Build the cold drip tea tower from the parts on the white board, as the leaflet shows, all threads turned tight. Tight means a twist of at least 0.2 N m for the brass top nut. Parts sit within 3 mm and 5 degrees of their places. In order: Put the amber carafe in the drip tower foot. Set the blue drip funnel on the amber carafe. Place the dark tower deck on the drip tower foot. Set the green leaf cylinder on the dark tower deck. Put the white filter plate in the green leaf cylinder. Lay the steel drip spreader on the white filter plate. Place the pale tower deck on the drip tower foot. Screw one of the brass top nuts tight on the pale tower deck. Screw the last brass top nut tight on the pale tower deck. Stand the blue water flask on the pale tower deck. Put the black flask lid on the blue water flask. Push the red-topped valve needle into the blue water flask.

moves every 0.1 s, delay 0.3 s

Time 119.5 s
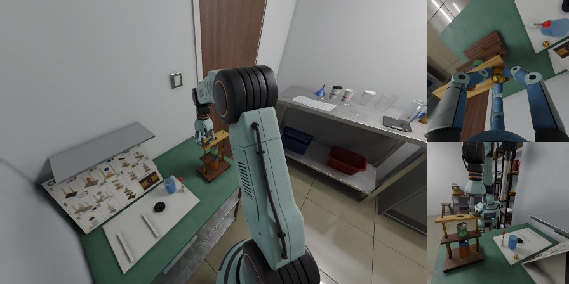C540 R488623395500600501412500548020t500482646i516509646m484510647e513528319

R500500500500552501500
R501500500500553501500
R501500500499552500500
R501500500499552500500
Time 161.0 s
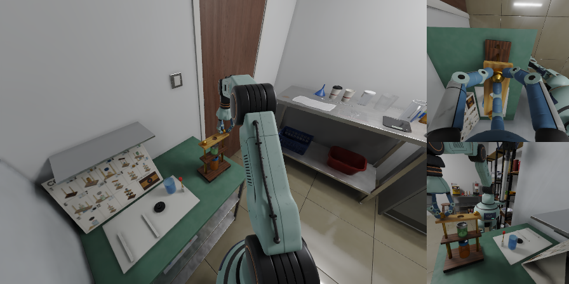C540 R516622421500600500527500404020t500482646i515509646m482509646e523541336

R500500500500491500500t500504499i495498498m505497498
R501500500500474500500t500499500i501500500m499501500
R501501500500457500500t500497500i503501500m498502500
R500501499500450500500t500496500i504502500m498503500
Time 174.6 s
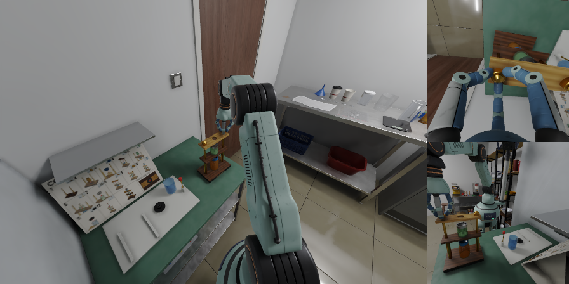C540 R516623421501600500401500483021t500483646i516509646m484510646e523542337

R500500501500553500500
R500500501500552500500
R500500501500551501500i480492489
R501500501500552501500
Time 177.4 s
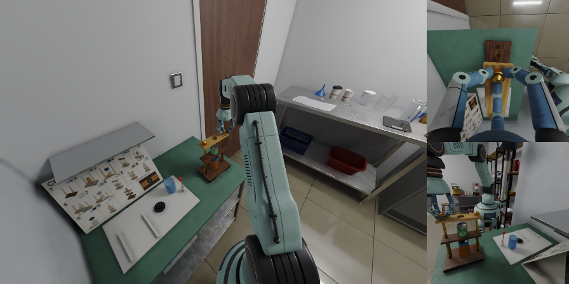C540 R516623421500600500528500404021t500482647i515510646m483509646e523542336

R500500500500449499500i503502500
R500500500500449500500i502501500
R500500500500449500500t500498500
R500500500500448500500i501500501m500501500
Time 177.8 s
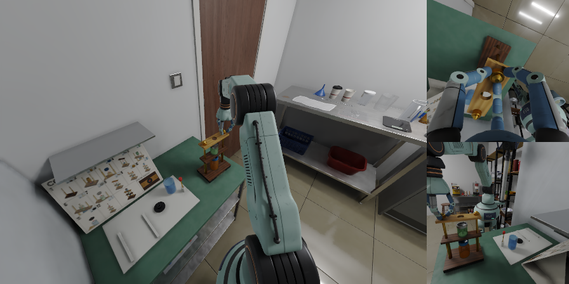C540 R516623421501600500574499433029t500478647i518511646m479510647e523542337

R500500500500447500500i502500501
R500500500501449500500m500501500
R500500500501449500500
R500500500500448500500
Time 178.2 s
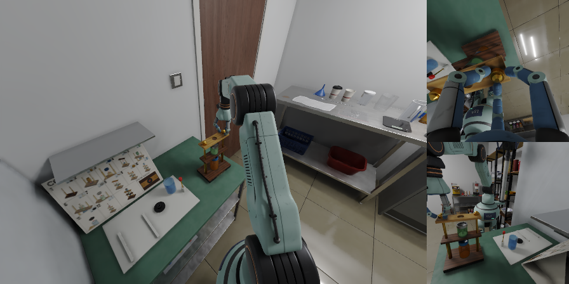C540 R516623421500600500600500504031t500476647i520512647m479511647e523542337

R500500500500448500500
R500500500500448500500
R500499500500448499500
R500500500501448499500
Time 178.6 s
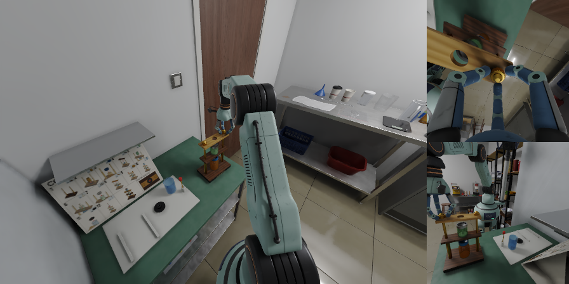C540 R516623421500600500568500573032t500476647i521512647m479512647e523542336

R500500500500448500500
R500500500500449500500
R500500501500448500500
R500500500500448500500
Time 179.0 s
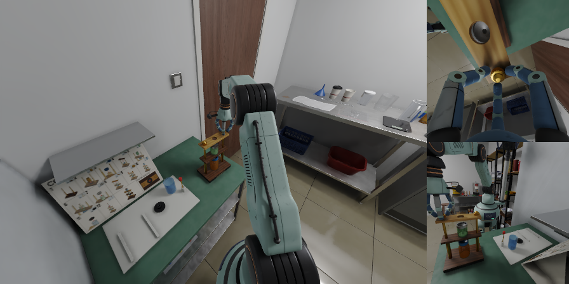C540 R516623421500600500497500600032t500476647i521512647m479512647e523542336

R500500500500449500500
R500500500501448499500
R500500500501448499500
R500500500500448500500
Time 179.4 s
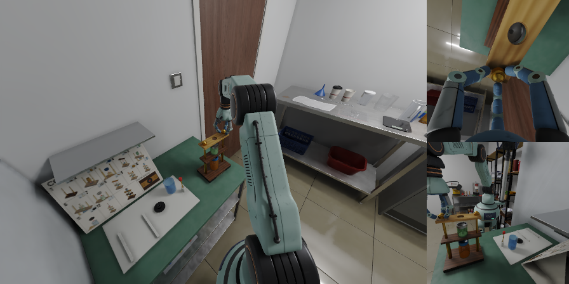C540 R516623421500600500427500569032t500476647i521512647m479512647e523542337

R500500500500448500500
R500500500500449500500
R500500500500448499500
R500500500501448499500
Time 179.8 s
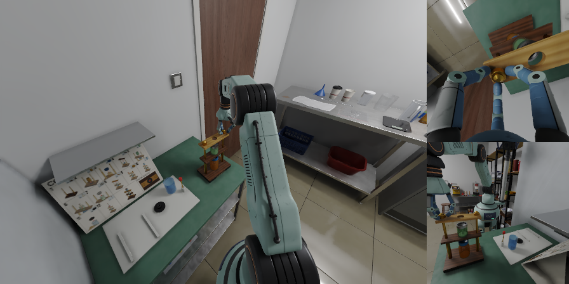C540 R516623421500600500400500497032t500476647i521512647m479512647e523542337

R500500500501447500500
R500500499500448500500
R500500500500448500500
R500500500500452500500
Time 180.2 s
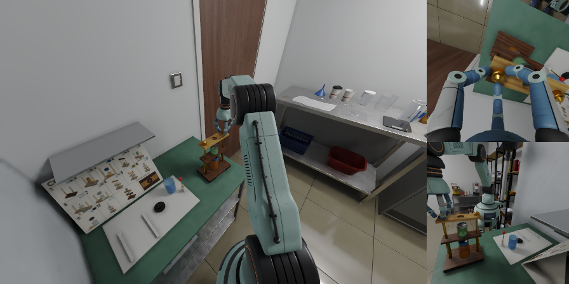C540 R516623421500600500431500427032t500476647i521512647m479512647e523542336

R500500500500470500500
hold
hold
hold
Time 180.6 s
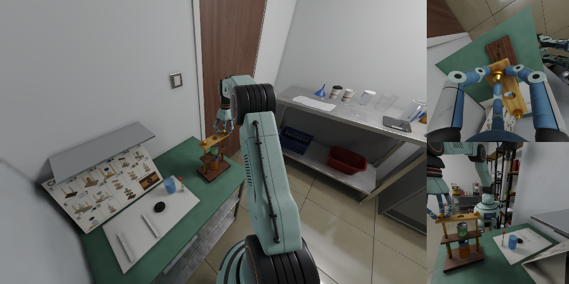C540 R516623421500600499489499401032t500476647i521512647m479512647e523542337

Rt500506500i495498500m505497500
hold
Rt500506500i495497500m505497500
Rt500501500i495497500m501500500
Rt500505497i495497497m506497497
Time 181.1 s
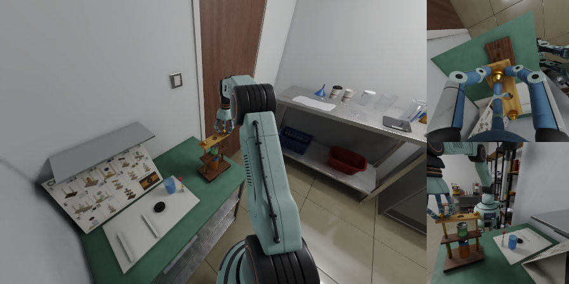C540 R516623421500600500490499400025t500480647i518510647m481510647e523542337

Rt500511495i488493493m513492493
Rt500512494i487492492m516491492
hold
R500499500500511500500
R500499500500532500500m514492493
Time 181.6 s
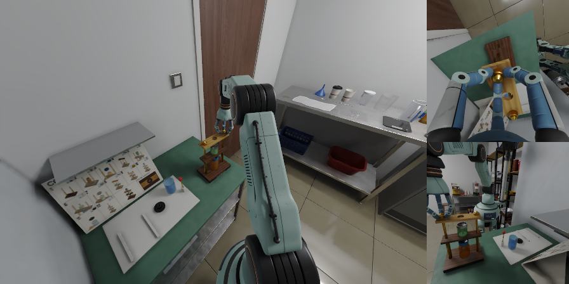C540 R516623421500600499490499401021t500482647i516509646m483510647e523542337

R500500500500547500500i487493493
R500500500500551500500t500511495i485493492m514490492
R500499500500552500500t500513494i483492491m515488491
R500499500500552500500t500514493i481491489m517487489
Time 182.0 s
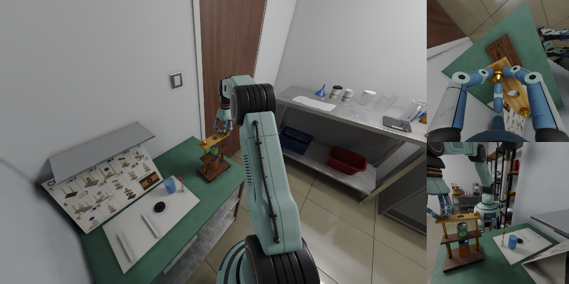C540 R516623421500600500451500413021t500482646i516509646m484511647e523542337

R500499500500552500500t500515493i480491489m518487489
R500499500500552500500
R500499501500552501500
R500499501500552501500
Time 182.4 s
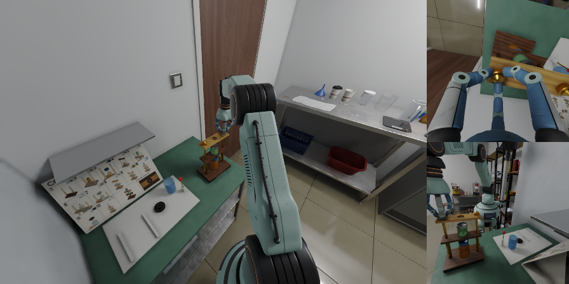C540 R516623421500600500404500474021t500482646i516509646m484510646e523541336

R501499501499553500500
R501500501499553500500
R501499501500552500500
R501499500500553501500
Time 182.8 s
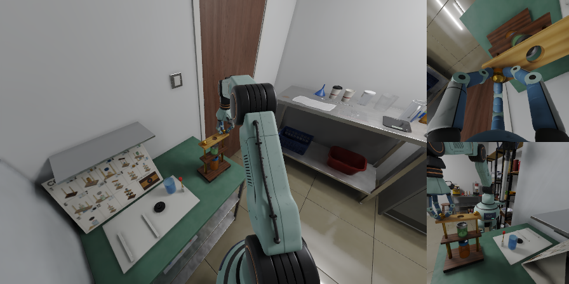C540 R516623421500600500414501550021t500483646i516509646m484510646e523542337

R501499501500552501500m516487490
R501499501500552500500
R501499501500553500500
R501500501500553500500
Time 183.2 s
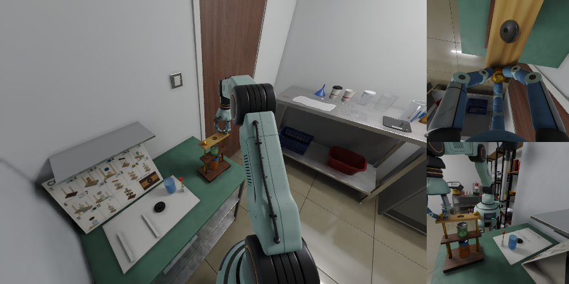C540 R516623421500600500474500597021t500482646i516509646m485510646e523542337

R501500500500553500500
R501499500500552500500
R501499500500552501500
R501500500500552501500
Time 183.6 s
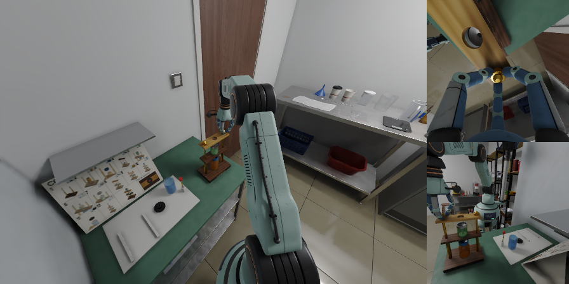C540 R515623421500600500551500586021t500482647i516508646m484509646e523542337

R501500500500552500500
R501499500500553500500i479492489m516487490
R501499500500553500500
R501499500499553500500
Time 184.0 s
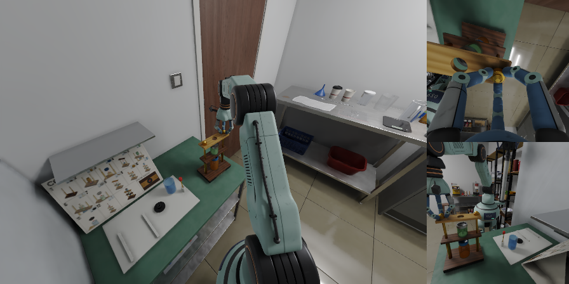C540 R515623421500600500597500525021t500482647i516508646m484509646e523542336

R501499500499552500500
R501500500500552500500
R501500499500552500500
R500499499500553500500i482491489m519488489
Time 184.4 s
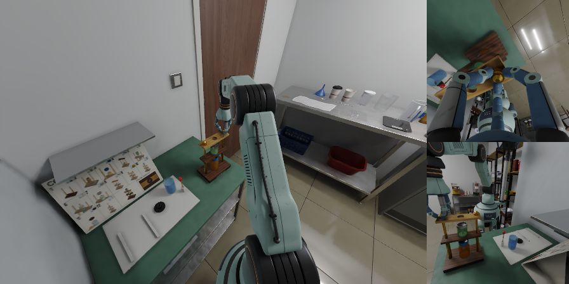C540 R516623421500600499586499448021t500482647i515509646m483509647e523542337

R500499500500541500500
R500499500500519500500
hold
hold
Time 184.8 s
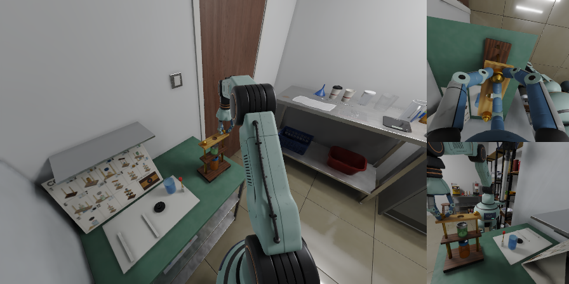C540 R516623421500600500531500405021t500482647i515509646m483509647e523542337

hold
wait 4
R500499500500498500500t500508496i491495495m510494495
R500499500500492500500t500499500i499500500m501500500
R500499499500475500500t500498500i502501500m498501500
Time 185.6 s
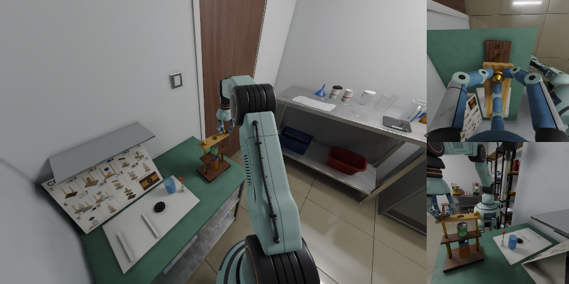C540 R516623421500600500527500404021t500482647i515510646m483509647e523542337

R500499499500457500500t500496500i503502500m497502500
R500499500501449500500t500495500i505502500m497503500
R500500500501448500500
R500500500500447500500m499501500
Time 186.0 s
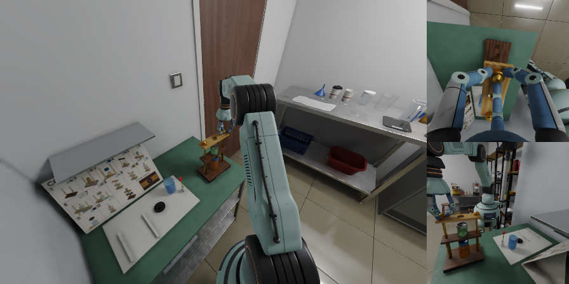C540 R516623421500600500551500414026t500479647i516511647m480509647e523542337

R500500500500448499500
R500500500500447499500
R500500500500447500500
R500500500500448500500
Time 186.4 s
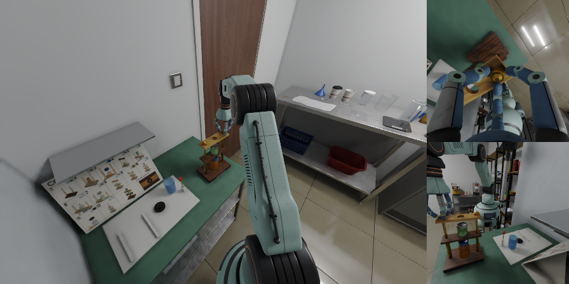C540 R516623421500600500597500476033t500475647i521513647m478512647e523542337

R500500500500448500500
R500500500500447500500
R500500500500447500500
R500500500500447500500
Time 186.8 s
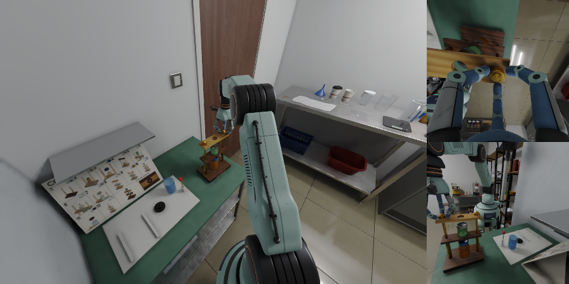C540 R516623421500600500585500552034t500475647i521513647m478512647e523542337

R500500500501447500500
R500500500501448500500
R500500500500447500500
R500500500500447499500
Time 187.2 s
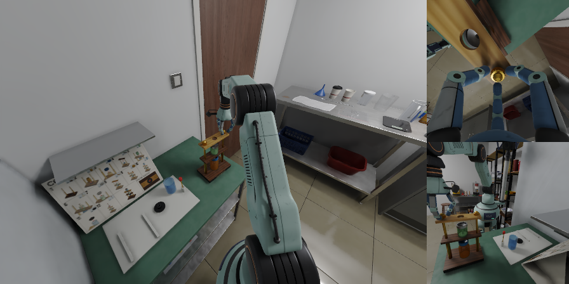C540 R516623421500600500522500598034t500475647i521513647m478512647e523542336

R500500500500447499500
R500500500500448500500
R500500500500447500500
R500500500501447500500
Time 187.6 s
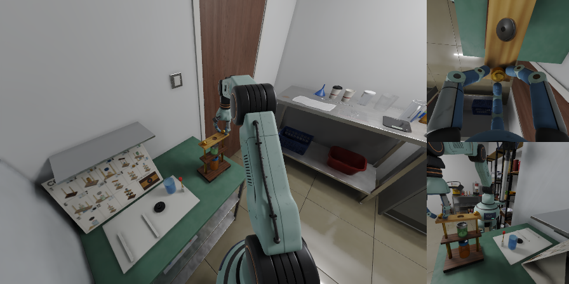C540 R516623421500600500445500584034t500475647i521513647m478512647e523542336

R500500500501451500500
R500500500500469500500
hold
hold
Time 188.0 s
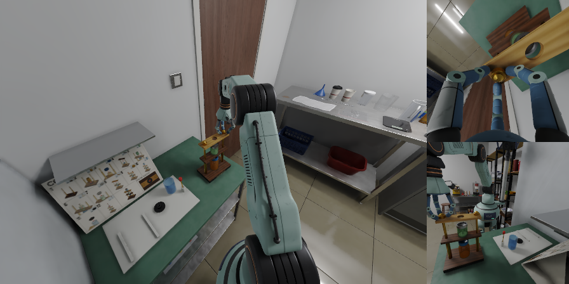C540 R516623421500600500402500520034t500475647i521513647m478512647e523541336

hold
hold
hold
R500501500
hold
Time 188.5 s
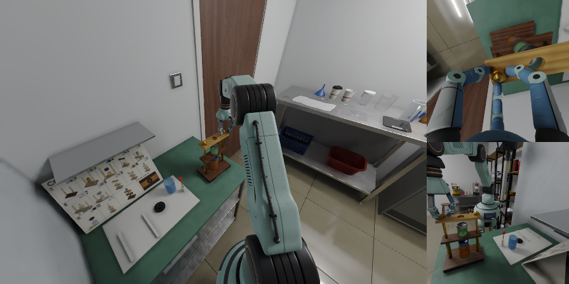C540 R516623421500600500400500502034t500475647i521513647m478512647e523542337

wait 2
Rt500506500i495497500m506498500
hold
Rt500506500i495497500m506497500
Rt500506499i499499499m501499499
Rt500505498i494496497m507496497
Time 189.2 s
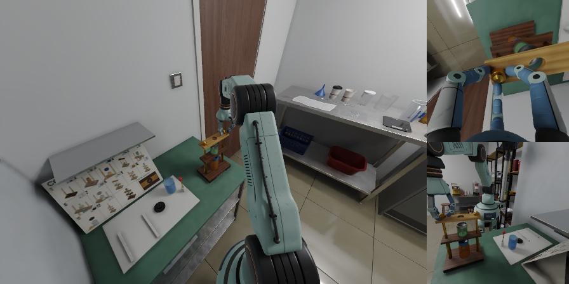C540 R516623421500600500400500503028t500478647i519512647m481511647e523542337

Rt500512494i483490491m517490491
Rt500519490i475485484m526485484
Rt500521488i473484481m527485481
R500499500500510500500i473484482m527486482
R500499500500528500500t500520489
R500499500500540500500i473485482
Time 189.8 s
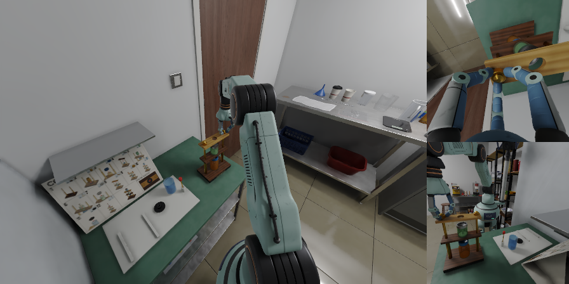C540 R516623421500600500400500503021t500483646i517510646m484509647e523542337

R500499499500544500500i472486482
R500499499500546500500i472487483m524483483
R500499500500546500500
R500499500500545500500
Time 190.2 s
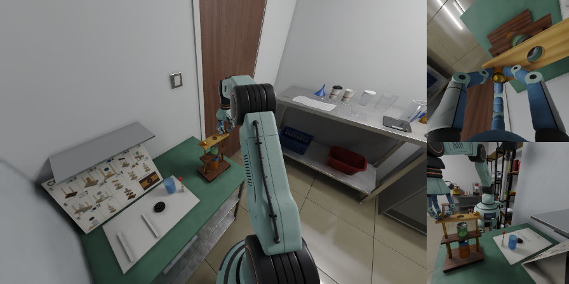C540 R516623421500600500411500545020t500483646i517508646m486511646e523541336

R500499500500545501500i471487482
R500499500500535501500
R500499500500517500500
hold
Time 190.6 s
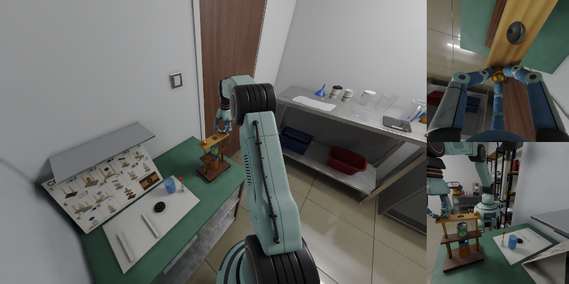C540 R516624421500600500459500591020t500483646i517509646m485510646e523541336

hold
R500499501500518500500i471488482m524483483
R500499501500536500500
R500499501500542501500
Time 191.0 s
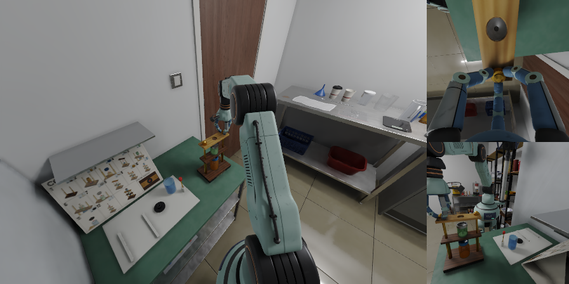C540 R516624420500600500482500598020t500483646i517509646m485510646e523541336

R500499501500542501500
R501499501500542500500
R501499501500540500500
R501499501500525500500
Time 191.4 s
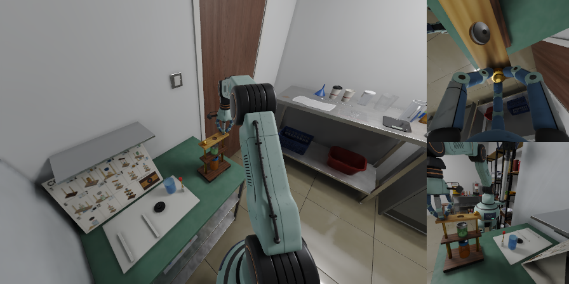C540 R516624421500600500531500595020t500482646i517509646m485509646e523541336

R501499501500509500500
hold
hold
R501499501500518500500i472489483
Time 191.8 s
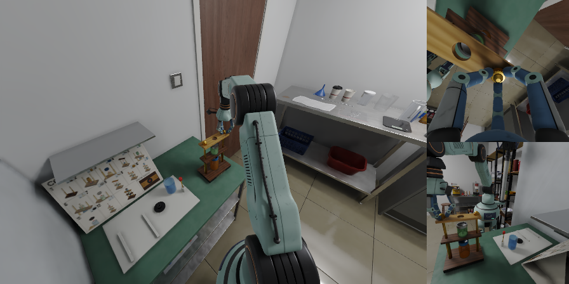C540 R516624421500600500570500571020t500482646i516509646m485509646e523542337

R501499501500535500500
R501499501500541500500
R501499500500542500500
R501499500500543501500
